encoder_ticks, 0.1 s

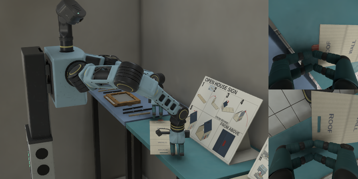R joints -54 116 19 99 -67 44 126, 443 -375 2, 7 18 -98, 36 91 19, 0, tips 19 -5 108, 19 8 108, -19 7 109, -19 -7 109. L joints 73 17 -87 67 -95 76 -63, 525 33 2, -7 -18 -98, -36 -91 19, 0, tips 19 5 108, 19 -8 109, -19 -7 108, -19 7 108. Torso joints 724. Base. Camera -225 -1735 764, 32 90 -29, 94 -33 -1
1430,3372,2269,3179,1284,2550,3482,0,19,-5,108,19,8,108,-19,7,109,-19,-7,109,2874,2241,1055,2814,971,2912,1335,0,19,5,108,19,-8,109,-19,-7,108,-19,7,108,724,0,0,2048

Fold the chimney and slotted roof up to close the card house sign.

1421,3373,2267,3174,1281,2540,3483,0,19,-4,107,19,6,107,-19,6,107,-19,-5,108,2869,2239,1053,2801,970,2906,1325,0,19,4,107,19,-7,107,-19,-5,107,-19,5,107,724,0,0,2048
